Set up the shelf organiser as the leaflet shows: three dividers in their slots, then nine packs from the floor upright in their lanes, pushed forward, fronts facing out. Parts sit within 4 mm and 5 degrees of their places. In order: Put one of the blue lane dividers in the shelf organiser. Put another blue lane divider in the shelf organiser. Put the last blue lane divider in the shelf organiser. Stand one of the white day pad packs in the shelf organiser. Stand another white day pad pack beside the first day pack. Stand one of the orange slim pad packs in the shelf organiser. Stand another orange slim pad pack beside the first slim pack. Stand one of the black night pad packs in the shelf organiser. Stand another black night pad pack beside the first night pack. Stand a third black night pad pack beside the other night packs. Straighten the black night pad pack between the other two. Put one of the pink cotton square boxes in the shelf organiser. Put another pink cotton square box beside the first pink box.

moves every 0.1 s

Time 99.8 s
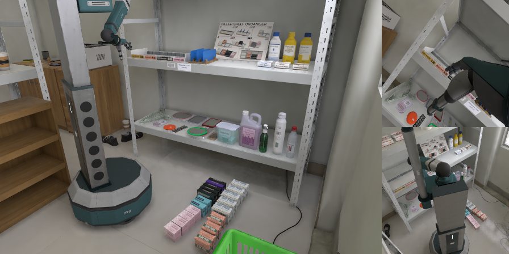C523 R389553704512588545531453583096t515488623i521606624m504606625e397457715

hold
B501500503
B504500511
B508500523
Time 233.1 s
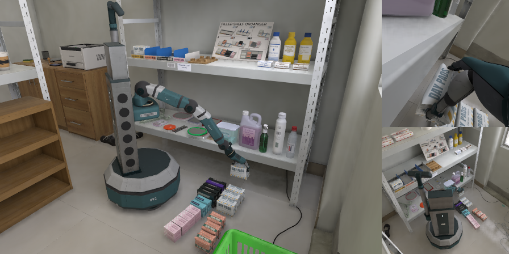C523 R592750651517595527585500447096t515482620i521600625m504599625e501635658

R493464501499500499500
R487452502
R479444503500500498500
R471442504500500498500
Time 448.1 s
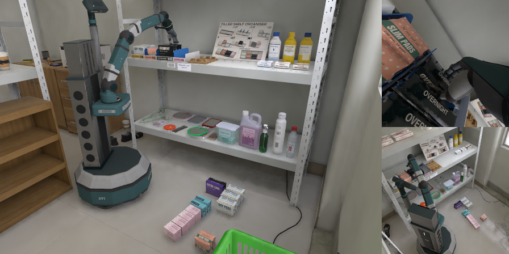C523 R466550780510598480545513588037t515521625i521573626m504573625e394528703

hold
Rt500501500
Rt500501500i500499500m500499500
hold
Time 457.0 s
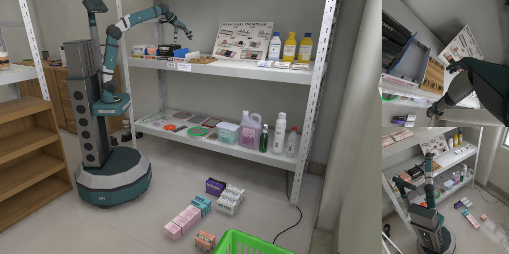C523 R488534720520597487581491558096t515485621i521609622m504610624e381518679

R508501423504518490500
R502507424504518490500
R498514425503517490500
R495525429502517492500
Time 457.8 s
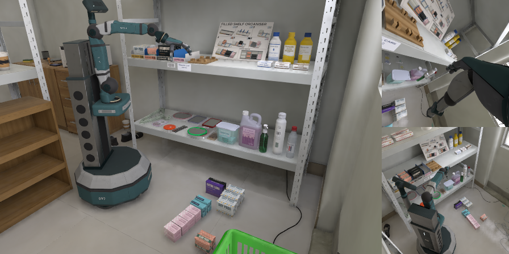C523 R485558668531594485595471514096t515485621i521609622m504610624e354517672

R490559455501512500500
R489561457502512500500
R489562459502512500500
R489563460502512500500
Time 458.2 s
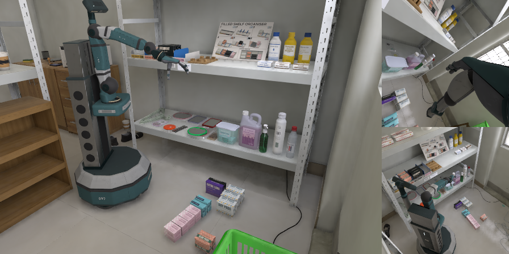C523 R481584651529594483595470496096t515485621i521609622m504610624e354517673

R490563461502512500500
R489564462502511499500
R489565462502511499500
R489565462502511499500
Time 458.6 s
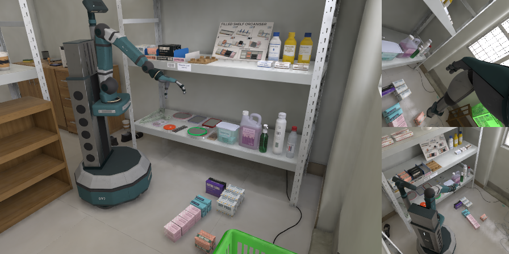C523 R476611636527595482593470480096t515485621i521609622m504610624e366516671

R490565463502511499500
R490565464502511499500
R491565464502510499500
R493565464502510499500
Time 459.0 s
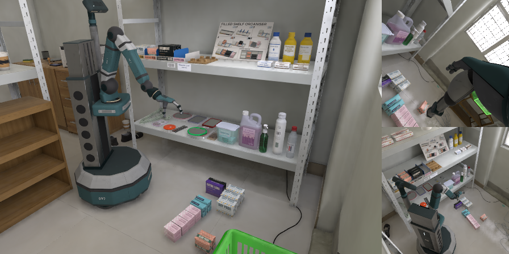C523 R473639622525595482588470464096t515485621i521609622m504610624e389520660

R494566464502510500500
R495567464502509501500
R496567465503509502500
R499566466505509503500
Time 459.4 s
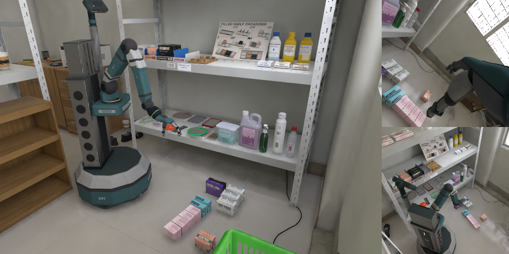C523 R471667608521596483583474452096t515485621i521609622m504610624e411536643

R501567466505508505500
R504568466506507506500
R507567467506506506500
R510567468506505506500
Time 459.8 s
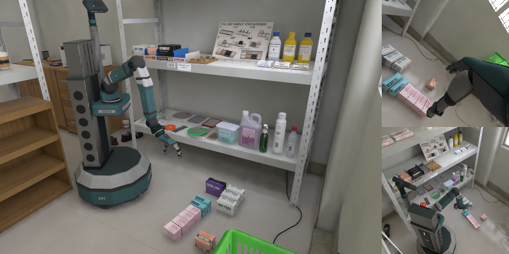C523 R473695595511599491580486442096t515485621i521609622m504610624e424559628

R514567470505504505500
R518566471505504505500
R522565473504503504500
R525565474503502503500
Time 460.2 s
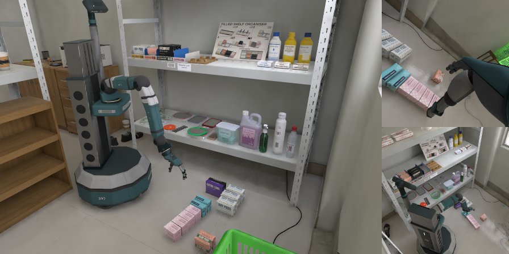C523 R481723583503600498578496437096t515485621i521609622m504610624e430585619

R526565476503501502500
R526561478502501502500
R523554481501500501500
R517539486
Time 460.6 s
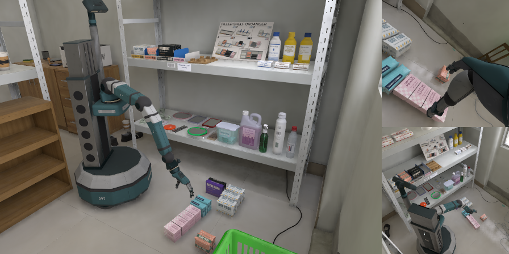C523 R491747575500600501577501436096t515485621i521609622m504610624e430617619

R512525491
R507512495
hold
hold
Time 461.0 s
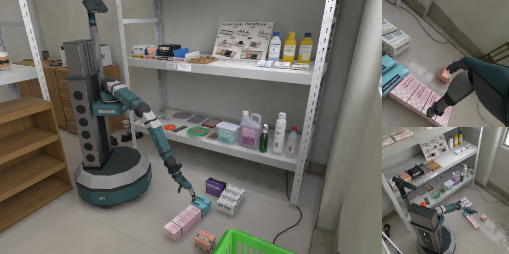C523 R493752573500600501577500436096t515485621i521609622m504610624e428628621

R500501500
hold
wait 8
R499500500
hold
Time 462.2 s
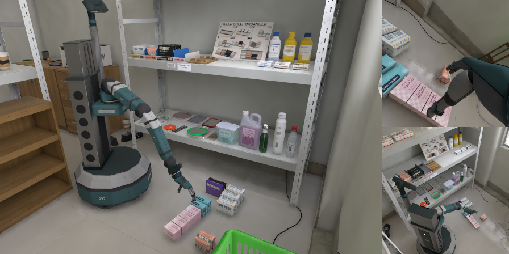C523 R493752573501600501577500436096t515485621i521609622m504610624e428628621

hold
hold
R500501500
R500505500e500505500
R500511500e500511500
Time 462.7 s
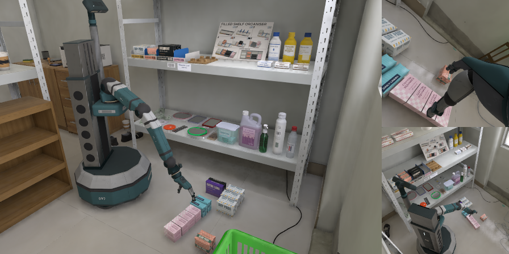C523 R493753573501600501577500436096t515485621i521609622m504610624e427629621

R500517500e500517500
R500522500e499523501
R500525500e498527501
R500523500e499524501
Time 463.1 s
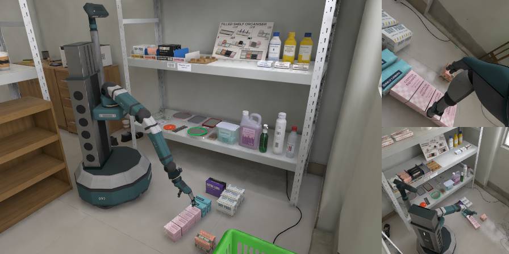C523 R493762573501600501577500436096t515485621i521609622m504610624e427639621

R500520500e500521500
R500519500e500518499
R500521500e500521500
R500522500e500522500
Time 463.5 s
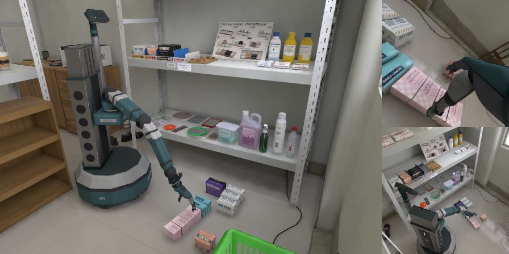C523 R493771573501600501577500436096t515485621i521609622m504610624e427648621

R500522500e500522500
R500521500e500521500
R500519500e500519500
R500519500e500519500
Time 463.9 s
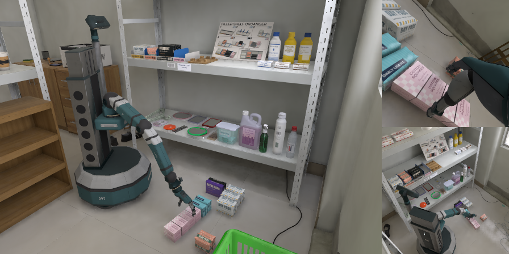C523 R493780573501600501577500436096t515485621i521609622m504610624e427657621

R500520500e500520500
R499520500e500519499
R500519500e500519499
R500520500e500520500
